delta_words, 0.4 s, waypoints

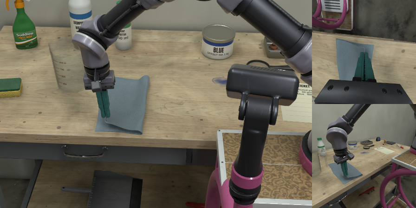R -140 858 1071, 8 100 0, -100 8 5, 1. Camera 1809, 0 61 79, 100 -1 0

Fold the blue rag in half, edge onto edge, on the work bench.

R right 12 up 41 away 2 tipaway 0 close 1
